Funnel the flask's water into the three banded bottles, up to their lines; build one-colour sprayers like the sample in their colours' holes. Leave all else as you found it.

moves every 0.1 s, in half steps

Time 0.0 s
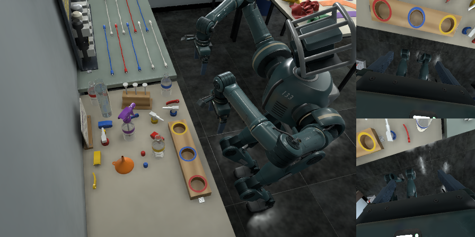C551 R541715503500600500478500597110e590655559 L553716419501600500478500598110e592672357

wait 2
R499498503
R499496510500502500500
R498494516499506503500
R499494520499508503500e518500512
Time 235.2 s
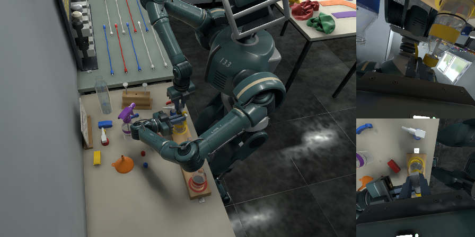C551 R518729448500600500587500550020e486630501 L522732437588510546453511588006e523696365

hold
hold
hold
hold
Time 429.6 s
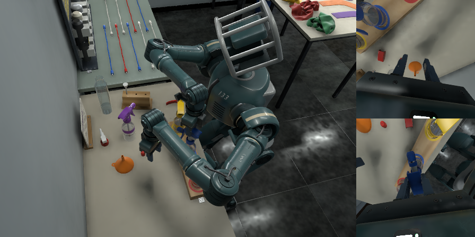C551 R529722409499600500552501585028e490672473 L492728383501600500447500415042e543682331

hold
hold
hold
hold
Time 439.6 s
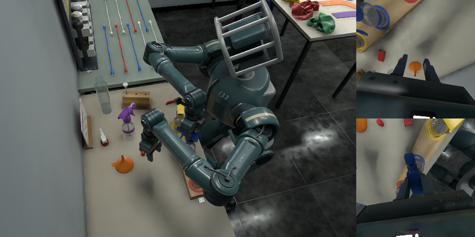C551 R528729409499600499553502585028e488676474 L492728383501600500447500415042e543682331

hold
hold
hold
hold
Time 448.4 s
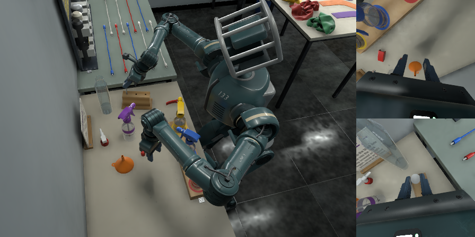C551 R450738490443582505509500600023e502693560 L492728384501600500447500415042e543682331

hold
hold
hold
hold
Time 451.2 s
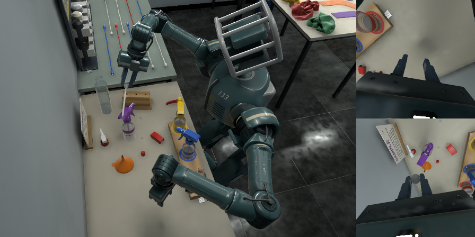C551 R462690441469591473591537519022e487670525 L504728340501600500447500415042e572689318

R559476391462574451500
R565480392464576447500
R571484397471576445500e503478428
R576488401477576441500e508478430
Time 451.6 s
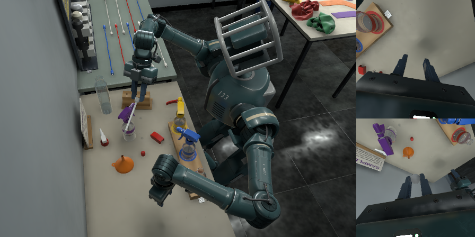C551 R479686415490592462589491455022e486665508 L504728340501600500447500415042e572689318

R583494404485576438500
R588500408489576437500
R591504413497574437500
R593510419501574437500
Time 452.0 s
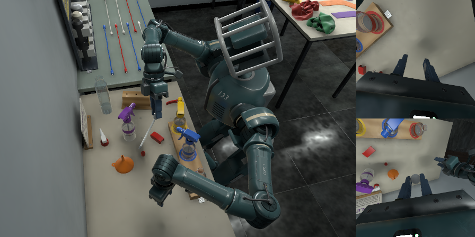C551 R498686396510590458539457418022e489662492 L504728340501600500447500415042e572689318

R596520424508572437500
R600526431514570438500
R601532435519570439500
R601536439522568440500
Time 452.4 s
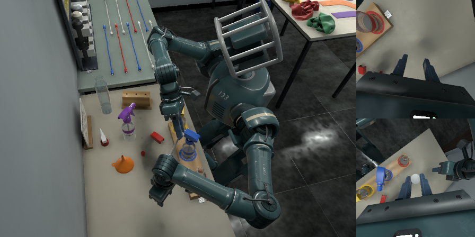C551 R517691383526587459482462409022e493661479 L504728340501600500447500415042e572689318

R598538444527564443500
R590536452528558448500
R569526463522544461500
R542516477515526476500
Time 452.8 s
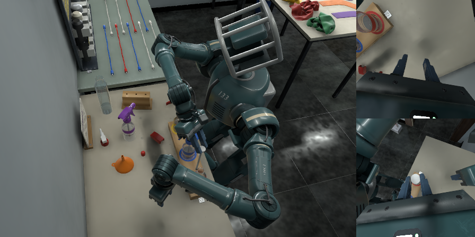C551 R537699372542582462436497423022e498662468 L504728340501600500447500415042e572689318

R519508489507512488500
hold
hold
hold
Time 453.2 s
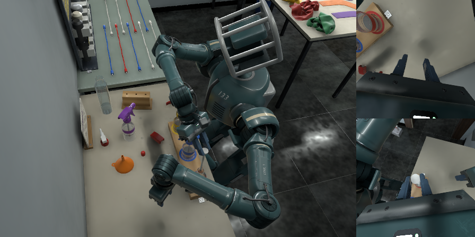C551 R538699372543582462433500426022e499663466 L504728340501600500447500415042e572689318

hold
hold
hold
hold
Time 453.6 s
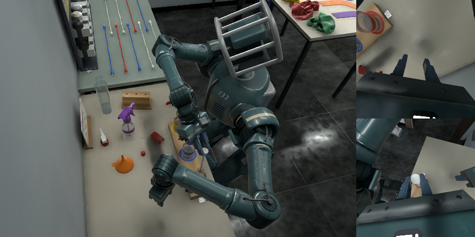C551 R538699372543582462433500425022e499663466 L504728340501600500447500415042e572689318

hold
hold
hold
hold
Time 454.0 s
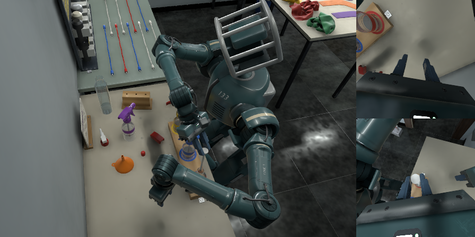C551 R538699372543582462433500425022e499663466 L504728340501600500447500415042e572689318

hold
R504506502503500501500
R506512506506500501500
R506516506
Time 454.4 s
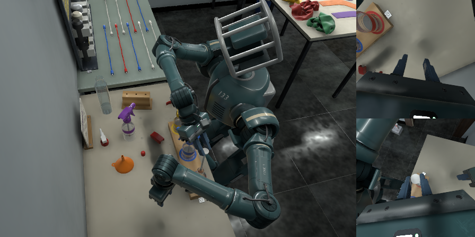C551 R539701372542583464433501426022e499663466 L504728340501600500447500415042e572689318

R504520502
R500532500
R500546500
R498562501
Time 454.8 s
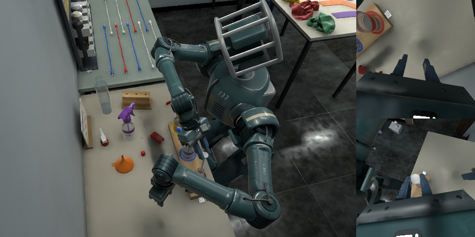C551 R540709373542583464433501425022e498665466 L504728340501600500447500415042e572689318

R498574501
R500580500
R500578500
R500570500
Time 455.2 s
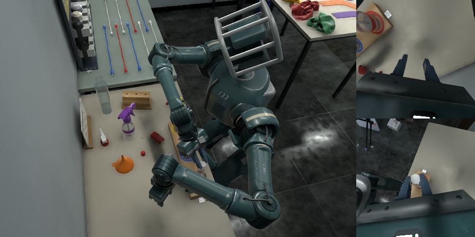C551 R539725373543583464433502425022e495671465 L504728340501600500447500415042e572689318

R500560500
R500546500
R500532500
R500520500
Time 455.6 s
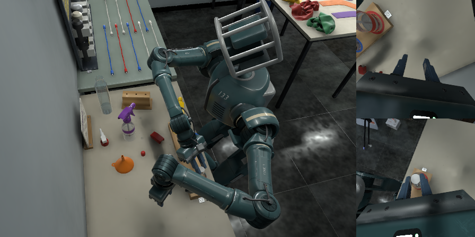C551 R540734372543582463433501426022e494676464 L504728340501600500447500415042e572689318

R498514501
hold
hold
hold
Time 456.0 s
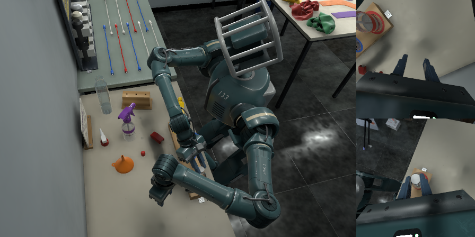C551 R539734373543582463433501426022e493676464 L504728340501600500447500415042e572689318

hold
hold
hold
hold
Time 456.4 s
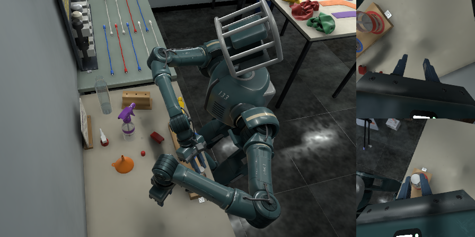C551 R539734373543582463433501426022e493676464 L504728340501600500447500415042e572689318

hold
hold
hold
hold
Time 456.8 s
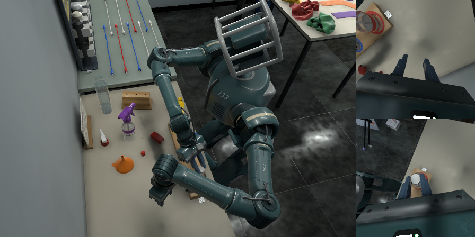C551 R539734373543582463433501426022e493676464 L504728340501600500447500415042e572689318

hold
hold
hold
hold
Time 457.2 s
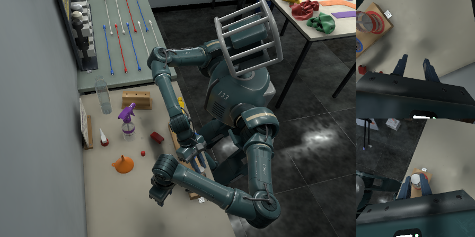C551 R539734373543582463433501426022e493676464 L504728340501600500447500415042e572689318

hold
hold
hold
hold
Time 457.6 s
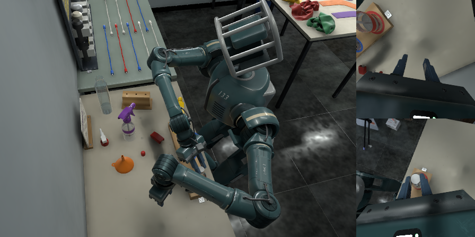C551 R539734373543582463433501426022e494676464 L504728340501600500447500415042e572689318

hold
hold
hold
hold
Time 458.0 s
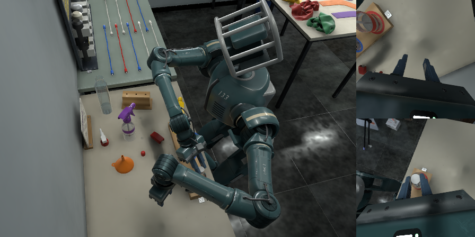C551 R539734373543582463433501426022e494676464 L504728340501600500447500415042e572689318

hold
hold
hold
R502514499503500501517
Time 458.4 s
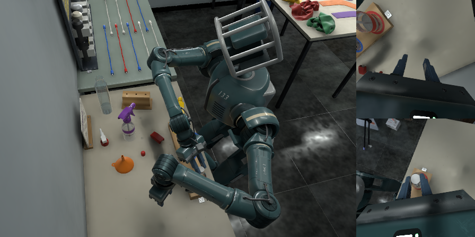C551 R539734373543582463433501426022e494676464 L504728340501600500447500415042e572689318

hold
hold
hold
R499508503
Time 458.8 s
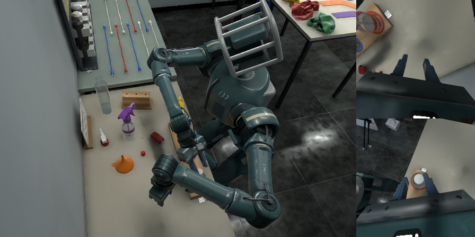C551 R539734372543582462433500426039e494676464 L504728340501600500447500415042e572689318

R496492505
R488468511502500499500
R471440517
R450432529
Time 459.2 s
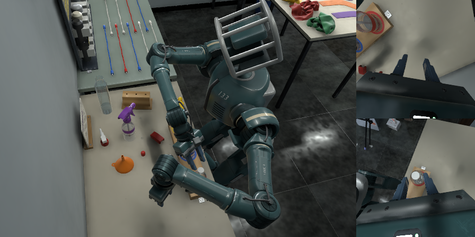C551 R535725375543582463433501426039e493673467 L504728340501600500447500415042e572689318

R422440538500502500500
R403456546503504501500
R396468550507506503500
R392480551512510507500
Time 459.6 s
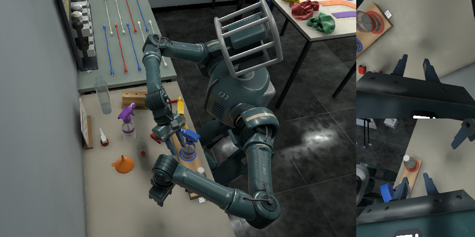C551 R517717384541583463431502428039e488671479 L504728340501600500447500415042e572689318

R389492553514514510500
R387498554518518512500
R384502556521520513500
R385502555521520513500
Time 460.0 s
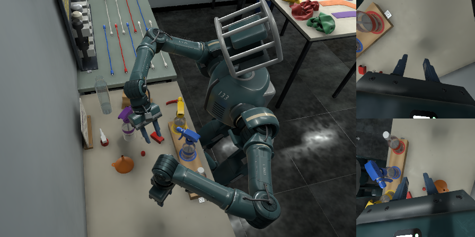C551 R489716396528591471421505439039e487668486 L504728340501600500447500415042e572689318

R385502555521520513500
R385502555519520514500
R387502554519520514500
R386502557521520513500
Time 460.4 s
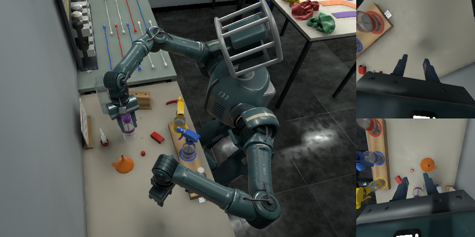C551 R465716408515597481413504452039e487668487 L504728340501600500447500415042e572689318

R388502556521520513500
R390506554521518513500
R398516549518518512500
R412530542515516512500
